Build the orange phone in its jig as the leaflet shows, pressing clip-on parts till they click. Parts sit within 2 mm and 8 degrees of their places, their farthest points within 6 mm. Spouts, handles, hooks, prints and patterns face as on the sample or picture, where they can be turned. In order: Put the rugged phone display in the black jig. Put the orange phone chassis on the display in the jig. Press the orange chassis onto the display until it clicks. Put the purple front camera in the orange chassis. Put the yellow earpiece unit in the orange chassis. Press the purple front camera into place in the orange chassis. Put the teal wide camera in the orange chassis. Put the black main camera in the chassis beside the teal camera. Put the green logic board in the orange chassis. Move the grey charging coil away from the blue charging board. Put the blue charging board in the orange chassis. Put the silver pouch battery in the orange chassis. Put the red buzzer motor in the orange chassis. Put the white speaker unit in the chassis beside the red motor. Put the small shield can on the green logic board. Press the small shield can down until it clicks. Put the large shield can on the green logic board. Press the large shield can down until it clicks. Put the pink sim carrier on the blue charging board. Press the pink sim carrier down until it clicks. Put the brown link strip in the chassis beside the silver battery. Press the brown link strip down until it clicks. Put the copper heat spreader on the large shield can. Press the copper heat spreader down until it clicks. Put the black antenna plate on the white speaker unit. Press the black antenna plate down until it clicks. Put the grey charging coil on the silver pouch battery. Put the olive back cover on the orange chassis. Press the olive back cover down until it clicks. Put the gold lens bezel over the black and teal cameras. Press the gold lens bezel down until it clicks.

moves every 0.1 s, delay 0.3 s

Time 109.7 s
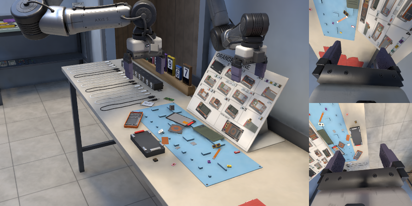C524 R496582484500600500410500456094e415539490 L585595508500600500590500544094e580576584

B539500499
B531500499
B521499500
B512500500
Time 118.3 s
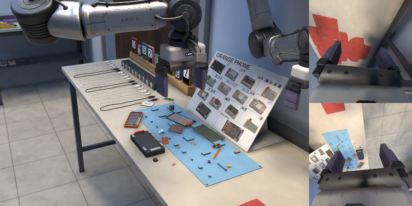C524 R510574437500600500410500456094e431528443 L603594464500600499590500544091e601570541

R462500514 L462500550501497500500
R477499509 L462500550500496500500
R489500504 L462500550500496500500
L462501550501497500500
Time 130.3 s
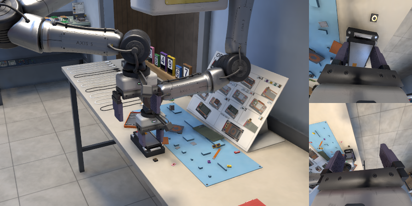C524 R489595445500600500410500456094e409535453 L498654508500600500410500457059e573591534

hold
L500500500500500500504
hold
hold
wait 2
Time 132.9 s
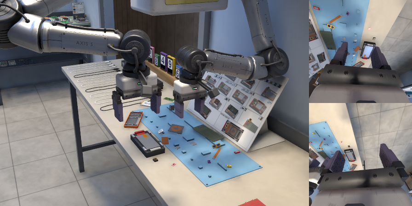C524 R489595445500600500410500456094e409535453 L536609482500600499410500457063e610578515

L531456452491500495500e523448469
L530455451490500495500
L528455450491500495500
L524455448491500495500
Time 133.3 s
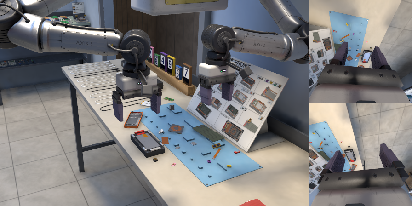C524 R489595445500600500410500456094e409535453 L549591464505599489410500457063e624553496

L519455444490500495500
L514456442490500495500
L511459441490500495500
L509467441490500495500
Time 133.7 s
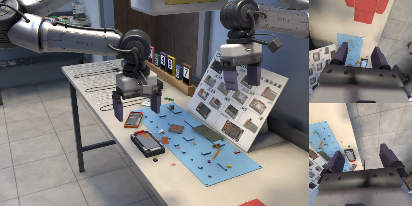C524 R489595445500600500410500456094e409535453 L561570439513596474410500457063e627537488

L509475440490500495500
L508485442490500495500
L507493445490500495500
L504499455492500496500e477500490
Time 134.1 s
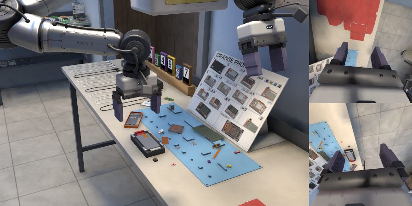C524 R489595445500600500410500456094e409535453 L564555413519590461410501457063e621524480

L502501465494500497500e480503493
L500502479496500499500
L500501489
L500502496499501499500
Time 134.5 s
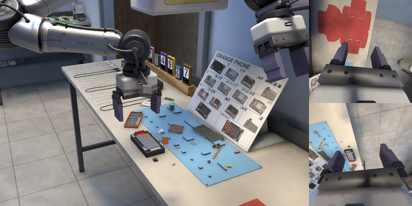C524 R489595445500600500410500456094e409535453 L566553395524584452410501457063e611522475

hold
hold
hold
B499500500
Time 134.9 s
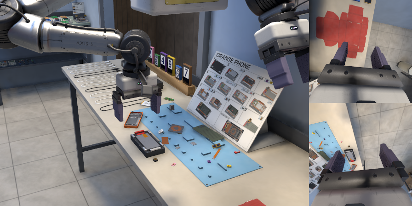C524 R489595445500600500410500456094e409535453 L566553391524583449409501458063e609522475

B493500504
B481500512
B467500520
B455501527
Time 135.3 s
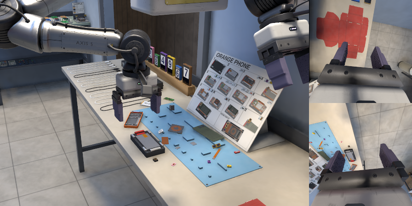C524 R489595446500600500410500456094e409535454 L566553391525583449410501457063e609522476

B446502533
B439504537
B436506539
B437507538
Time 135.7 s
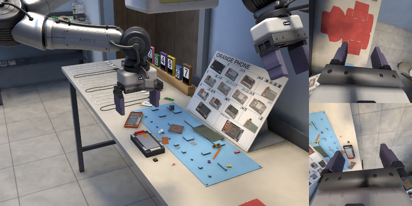C524 R489595459500600500414500449094e408535461 L570553411528583451413501451063e607522498

B442508536
B450509532
B460508526
L501499499 B472507518
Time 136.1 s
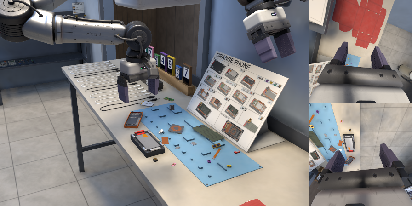C524 R489595482500600500420500440094e409535474 L575554443533583455419501441063e602522533

B485504509
hold
hold
hold
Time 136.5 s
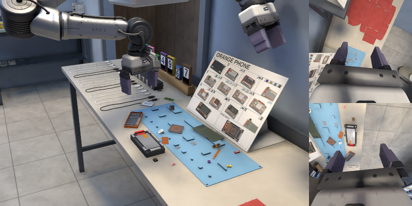C524 R489595494500600500424500436094e410535481 L578554460536583457423501437063e599522551

hold
hold
hold
hold
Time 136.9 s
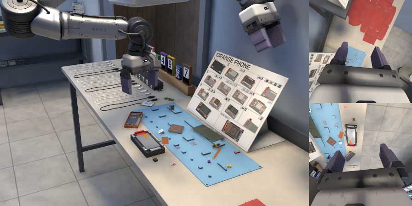C524 R489595493500600500423500436094e410535481 L578553459536583457423501437063e599522551

R499503504500501500500
R498508511500503500476
R497518525500508500500
R495528539500513500500
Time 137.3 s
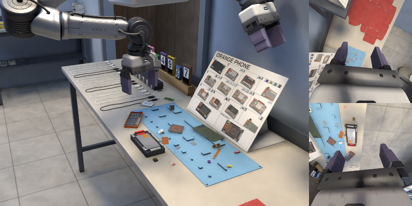C524 R489595493500600500423500436094e410535481 L578553459536583457423501437063e599522551

R493536549500516500500
R492539554500517500500
R492540556500518500500
R492540556500518500500
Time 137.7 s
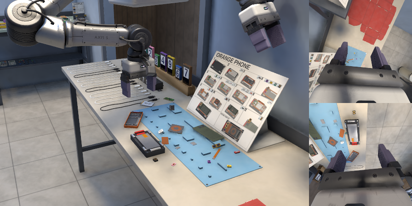C524 R487608511500600500412500453072e411545486 L578553459536583457423501437063e599522551

R492540555500518500500
R492540555500518500500
R492540556500518499500e500532542
R492539555500518499500
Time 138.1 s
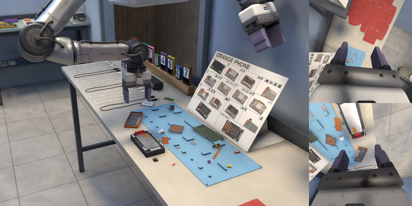C524 R484626535500600500403499478070e411562500 L578553459536583457423501437063e599522551

R492538553500517500500
R492536550501516500500
R494529541501513500500
R495522530500510500500e502510526
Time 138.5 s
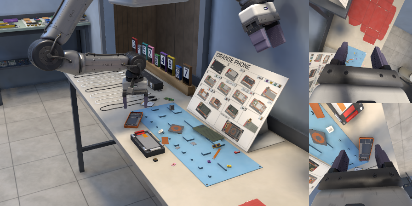C524 R482643558500600500400500504070e412575519 L578553459536583457423501437063e599522551

R498513518500506500500
R499506508500503500500
R500502502
hold
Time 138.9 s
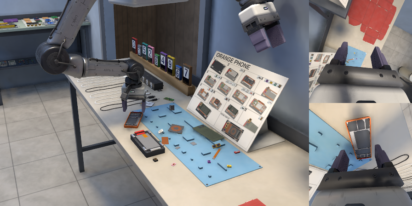C524 R480651570500600500401500517070e412580531 L578553459536583457423501437063e599522551

hold
hold
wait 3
R499504498500500499500
R499510497
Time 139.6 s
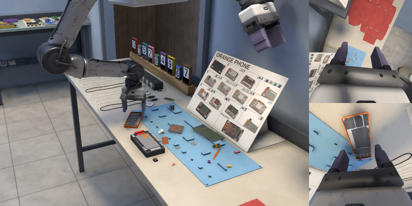C524 R480651570500600500401500517070e413580532 L578553459536583457423501437063e599522551

R498516496501500498500
R499519495
R498516495501500498500
R500511498
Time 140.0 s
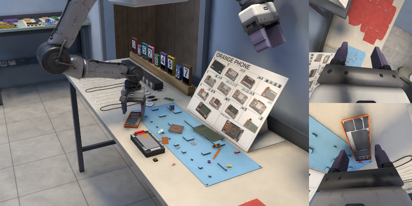C524 R480655569502600501401502517070e412580531 L578553459536583457423501437063e599522551

R499507500
R500504500
R500502500
hold
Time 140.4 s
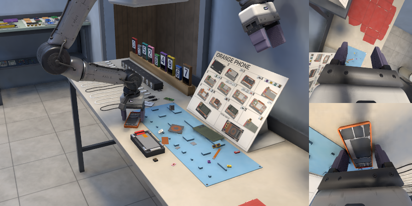C524 R479660568503600502402503517070e413580531 L578553459536583457423501437063e599522551

hold
R500500500500500500487
hold
hold
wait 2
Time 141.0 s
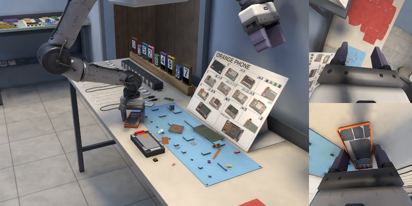C524 R480661568503600502402503517070e413580532 L578553459536583457423501437063e599522551

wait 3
R500498500
R500495499
R501489496500498500500
R503484490500496500500e500496487
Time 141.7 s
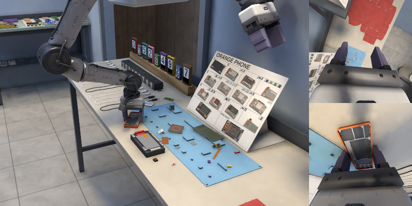C524 R480661568504600502402503517059e413580532 L578553459536583457423501437063e599522551

R508481477500492501500e504494475
R513481463499488501500e507492467
R516483452499484501500e510489462
R516486448499482501500e512487460
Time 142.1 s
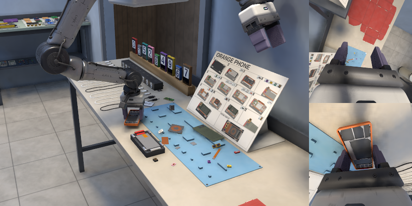C524 R481655563503600502401503511059e413578526 L578554459536583457423501437063e599522551

R517491447499482501500e513486461
R517495447500482501500
R517498449500483501500
R515500452499484500500
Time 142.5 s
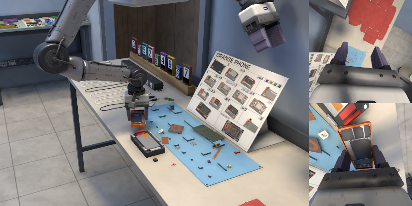C524 R487649542501600501401501486059e417573509 L578553459536583457423501437063e599522551

R513502461499487500500
R509504470499490500500
R506506482499494500500
R502509492500497500500
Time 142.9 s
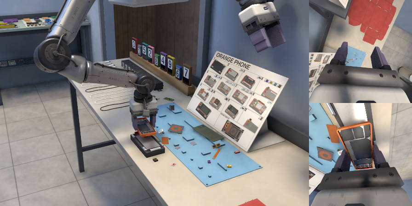C524 R492648523501600500406501465059e422568498 L578553459536583457423501437063e599522551

R501509498500499500500
R500508500
R500505500
hold
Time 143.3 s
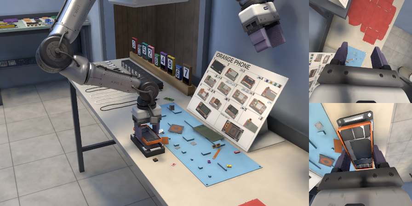C524 R495652516500600500409500458059e424568497 L578553459536583457423501437063e599522551

hold
R500500500
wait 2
R500501501
R500502501
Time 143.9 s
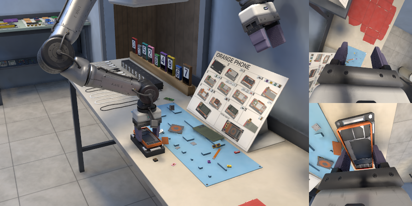C524 R494653516500600500409500458059e424569497 L578553459536583457423501437063e599522551

R500504501
R499505500
R499504500
hold
hold
